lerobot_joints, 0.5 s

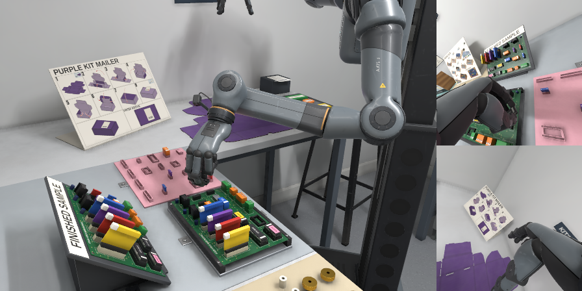R joints 49 74 -17 116 -110 93 -136, 508 -197 1238, 0 0 -100, 100 0 0, 96, tips 17 -13 122, 29 106 123, 6 107 125, -18 107 121. L joints -13 32 0 113 -6 -93 84, 415 494 917, 3 2 -100, -19 -98 -2, 11, tips 17 -33 123, 25 -61 124, 6 -60 124, -13 -40 60. Torso joints 754. Base. Camera 159 1225 1342, 26 -88 -41, -96 -28 0
{"right_j1.pos": 49.4, "right_j2.pos": 74.0, "right_j3.pos": -17.5, "right_j4.pos": 116.2, "right_j5.pos": -109.5, "right_j6.pos": 93.1, "right_j7.pos": -136.3, "right_grip.pos": 100, "right_thumb_x.pos": 16.8, "right_thumb_y.pos": -12.7, "right_thumb_z.pos": 121.9, "right_index_x.pos": 29.1, "right_index_y.pos": 106.0, "right_index_z.pos": 123.5, "right_middle_x.pos": 5.6, "right_middle_y.pos": 107.0, "right_middle_z.pos": 124.6, "right_ring_x.pos": -18.0, "right_ring_y.pos": 106.8, "right_ring_z.pos": 121.1, "left_j1.pos": -13.3, "left_j2.pos": 32.0, "left_j3.pos": 0.1, "left_j4.pos": 113.2, "left_j5.pos": -6.4, "left_j6.pos": -92.8, "left_j7.pos": 84.2, "left_grip.pos": 12, "left_thumb_x.pos": 16.8, "left_thumb_y.pos": -33.0, "left_thumb_z.pos": 123.2, "left_index_x.pos": 24.8, "left_index_y.pos": -61.2, "left_index_z.pos": 124.2, "left_middle_x.pos": 5.6, "left_middle_y.pos": -60.2, "left_middle_z.pos": 124.3, "left_ring_x.pos": -13.3, "left_ring_y.pos": -40.4, "left_ring_z.pos": 59.7, "t1.pos": 754.2, "forward.pos": 0.0, "left.pos": 0.0, "turn_left.pos": 0.0}

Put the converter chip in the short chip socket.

{"right_j1.pos": 49.5, "right_j2.pos": 73.9, "right_j3.pos": -17.5, "right_j4.pos": 116.2, "right_j5.pos": -109.6, "right_j6.pos": 93.2, "right_j7.pos": -136.3, "right_grip.pos": 100, "right_thumb_x.pos": 16.8, "right_thumb_y.pos": -12.7, "right_thumb_z.pos": 121.9, "right_index_x.pos": 29.1, "right_index_y.pos": 105.9, "right_index_z.pos": 123.5, "right_middle_x.pos": 5.6, "right_middle_y.pos": 107.0, "right_middle_z.pos": 124.6, "right_ring_x.pos": -18.0, "right_ring_y.pos": 106.8, "right_ring_z.pos": 121.1, "left_j1.pos": -46.9, "left_j2.pos": 36.4, "left_j3.pos": 18.5, "left_j4.pos": 125.9, "left_j5.pos": 12.9, "left_j6.pos": -58.9, "left_j7.pos": 57.8, "left_grip.pos": 0, "left_thumb_x.pos": 18.3, "left_thumb_y.pos": -45.0, "left_thumb_z.pos": 119.7, "left_index_x.pos": 24.8, "left_index_y.pos": -55.2, "left_index_z.pos": 122.3, "left_middle_x.pos": 5.6, "left_middle_y.pos": -54.4, "left_middle_z.pos": 121.4, "left_ring_x.pos": -13.3, "left_ring_y.pos": -41.4, "left_ring_z.pos": 56.6, "t1.pos": 754.0, "forward.pos": 0.0, "left.pos": 0.0, "turn_left.pos": 0.0}
